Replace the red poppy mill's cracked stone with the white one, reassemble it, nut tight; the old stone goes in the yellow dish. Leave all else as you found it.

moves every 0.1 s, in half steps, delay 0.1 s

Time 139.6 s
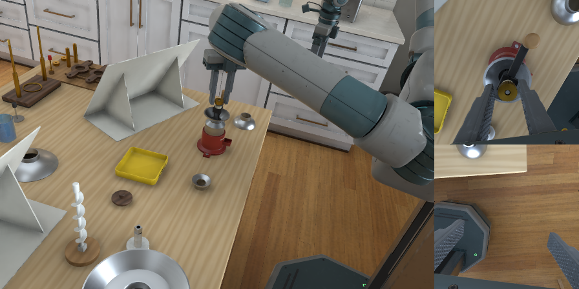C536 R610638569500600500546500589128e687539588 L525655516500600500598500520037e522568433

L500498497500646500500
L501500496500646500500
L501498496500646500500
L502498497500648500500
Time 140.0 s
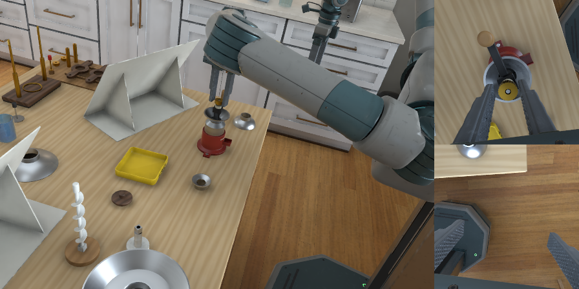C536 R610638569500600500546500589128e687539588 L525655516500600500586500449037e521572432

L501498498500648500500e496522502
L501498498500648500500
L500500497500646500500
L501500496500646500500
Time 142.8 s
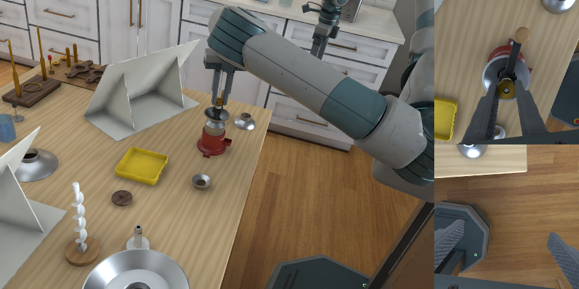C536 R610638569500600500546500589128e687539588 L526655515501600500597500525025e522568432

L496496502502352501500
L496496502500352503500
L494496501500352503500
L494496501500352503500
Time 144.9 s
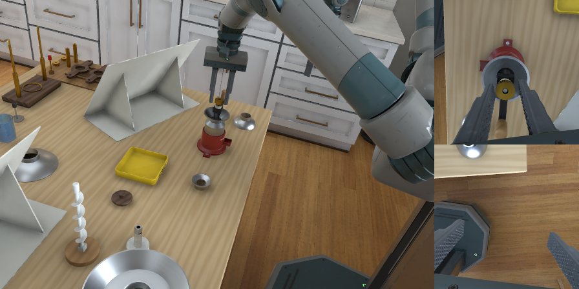C536 R610638569500600500546500589128e687538588 L525654516500600500400500504037e538545442

L502500497500624500500
L500500497500640500500
L500500497500644500500
L501498498500646500500
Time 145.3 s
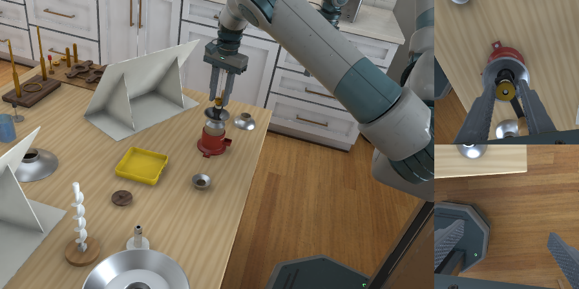C536 R610638569500600500546500589128e687538588 L525655516500600500420500560037e533550439

L501498498500646500500
L501498498500648500500e477540488
L500498497500648500500
L501498496502648501500
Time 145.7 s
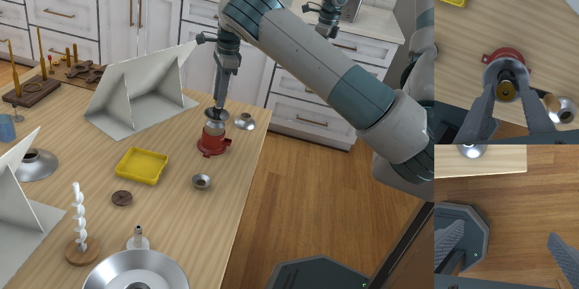C536 R610638569500600500546500589128e687539588 L525655516500600500490500600037e528557436

L502500497502646501500
L502500497500646500500
L501500498500646500500
L501498498500646500500e485538497
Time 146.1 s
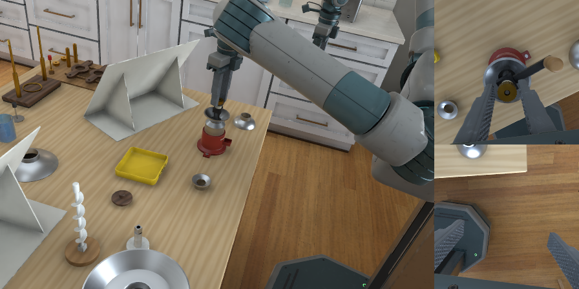C536 R610638569500600500546500589128e687539588 L525655516500600500568500574037e524563434

L500498497500646500500
L501498496500648500500
L502500497500648500500
L502500497500648500500e492530501
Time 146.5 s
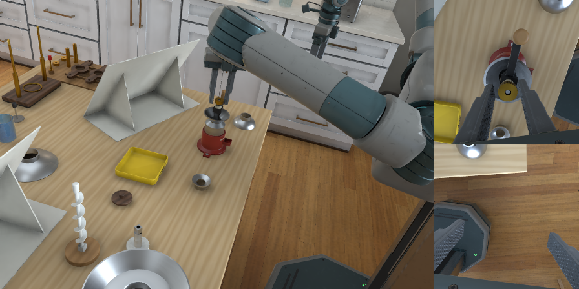C536 R610638569500600500546500589128e687539588 L525655516500600500600500499037e522569432

L501500498500646500500
L500498497500646500500
L500498497500646500500
L500498497500646500500
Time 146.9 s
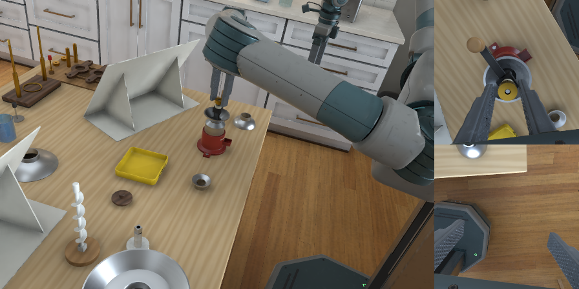C536 R610638569500600500546500589128e687539588 L525655516500600500566500425037e520573431

L501498498500648500500e496522505
L502500497500648500500
L502498497500648500500
L502498497500640500500
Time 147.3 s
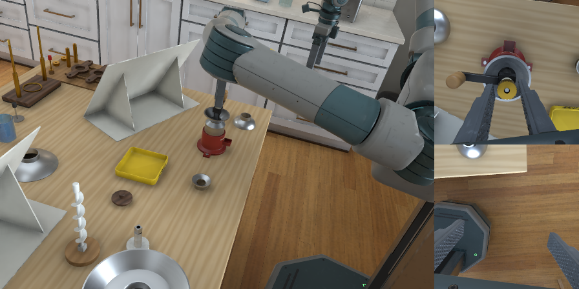C536 R610638569500600500546500589128e687539588 L525655516500600500499500400037e519577431

L500498497499600502500
hold
L501498498500520500500
L502498497500506500500
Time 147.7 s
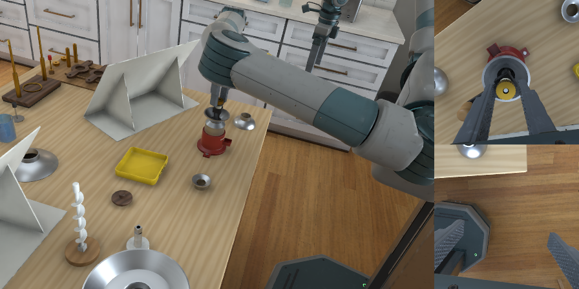C536 R610638569500600500546500589128e687539588 L525655516500600500433500426037e519580431

hold
hold
L500498497500500500463
hold
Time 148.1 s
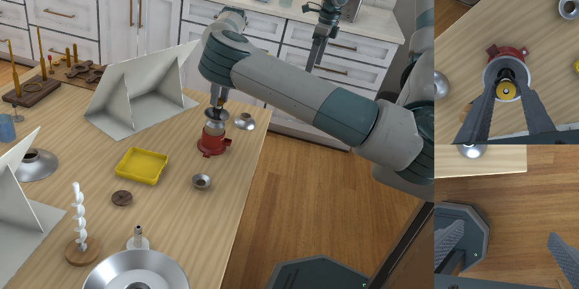C536 R610638569500600500546500589128e687539588 L525655516500600500431500428037e519580431

hold
hold
L501498496500476500500
L501498496500436500500
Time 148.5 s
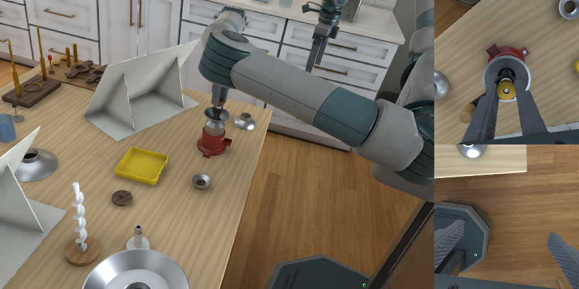C536 R610638569500600500546500589128e687539588 L525655516500600500431500428025e519580431

L501498496500396500500e505484504
L501496496500374500500
L500496497500366500500
L501496498500366500500
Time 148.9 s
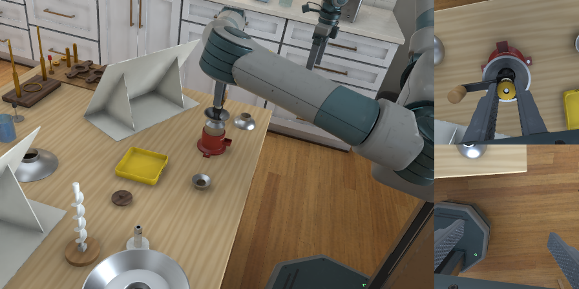C536 R610638569500600500546500589128e687539588 L525655516500600500480500402025e519578431

L501496498500364500500
L501496498500364500500e508476509
L501496498500364500500
L500494500500364500500
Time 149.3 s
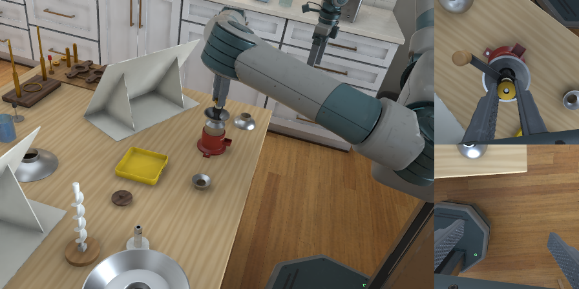C536 R610638569500600500546500589128e687539588 L525655515500600500554500416025e520575431

L500494500500364500500
L500494500500364500500
L499494502500364500500
L499494502502364501500e513470509
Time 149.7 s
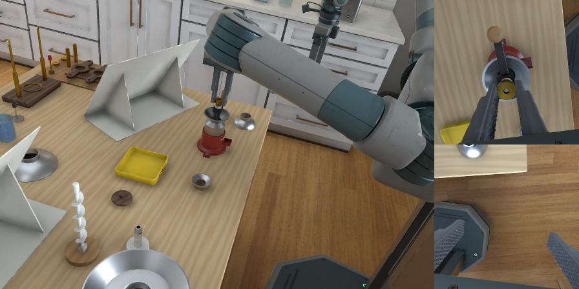C536 R610638569500600500546500589128e687539588 L525655515500600500597500477025e521571432

L497494500502362501500
L496492502502364501500
L496492502502364501500
L496492502502364501500
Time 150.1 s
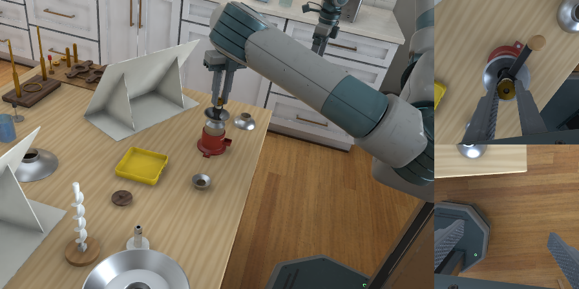C536 R610638569500600500546500589128e687539588 L526655515501600500586500552025e523566433

L494492501500362503500e519464514
L494492501500362503500e523460517
L496492499500364503500e524460518
L496494499500364503500e524462518
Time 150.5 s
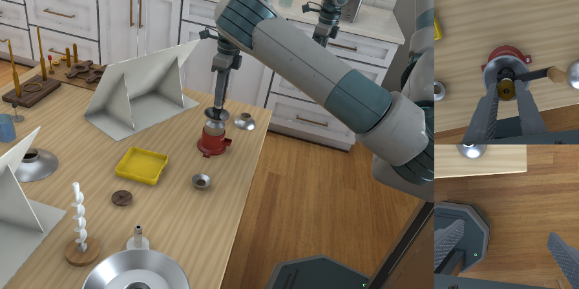C536 R610638569500600500546500589128e687539588 L526654515501600500525500597025e526561434

L494494498500386503500
L496496499502428501500
hold
hold
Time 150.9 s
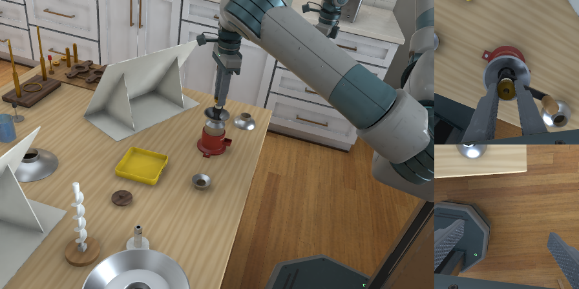C536 R610638569500600500546500589128e687538588 L526654516501600500467500594025e529555436

L495496496500498503500
hold
hold
L495490496
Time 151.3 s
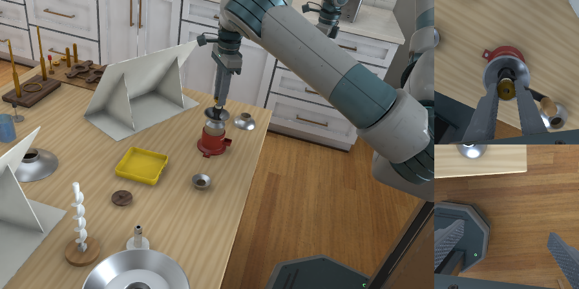C536 R610638569500600500546500589128e687538588 L526654516501600500465500594025e529555436

L495482496
L495470496
L494462495
L487460483500512503500
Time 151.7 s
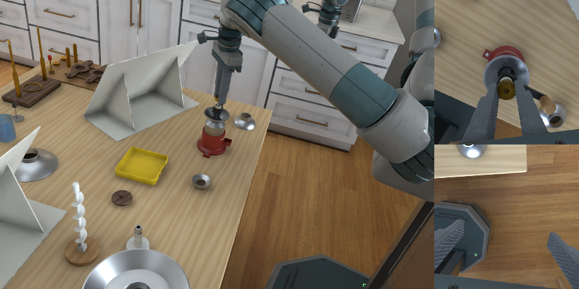C536 R610638569500600500546500589128e687538588 L525652516500600500465500594025e529554436

L485468469500526500500
L480488450500540500500
L471508439500546500500
L468528432500550500500
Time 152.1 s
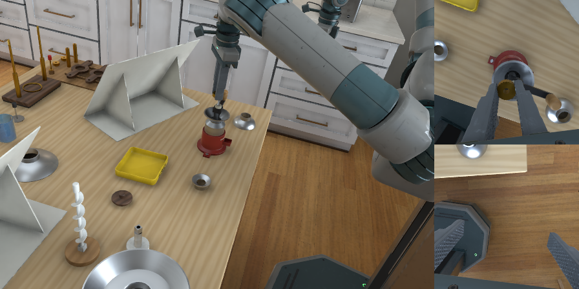C536 R610638569500600500546500589128e687538588 L522647511499600500479500598025e528552431

L467540433498550499500
L470546436498550499500
L471550441500550500500
L474556444500552500500
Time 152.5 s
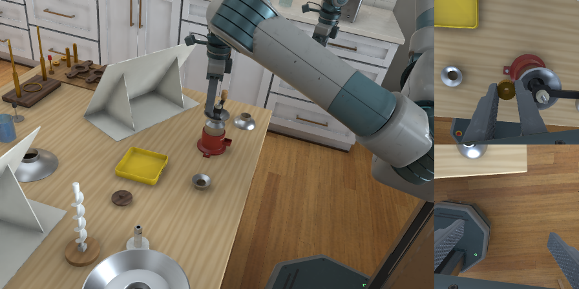C536 R610638569500600500546500589128e687539588 L517654500500600500507500600025e523556421

L476560448500552500500
L478564449500552500500
L479568455500550500500e480546470
L481570459500550500500
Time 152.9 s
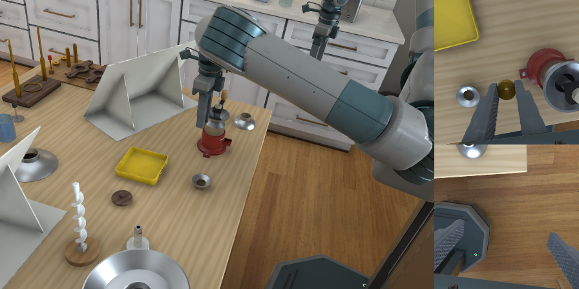C536 R610638569500600500546500589128e687539588 L513664492500600500536500593025e518563414

L484572464502550501500
L486574468500550500500
L487578471502550501500
L491580476500552500500
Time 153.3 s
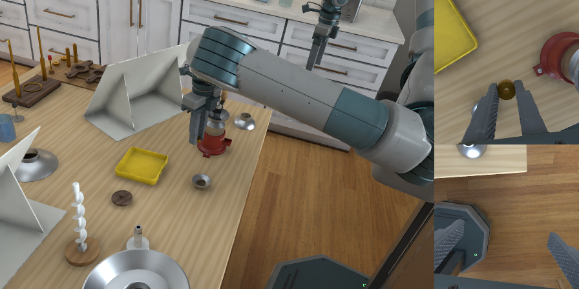C536 R610638569500600500546500589128e687539588 L510677487500600500561500579025e515571410

L493580480502552501500
L495580486502552501500
L495578489502548501500
L498562493500534500500
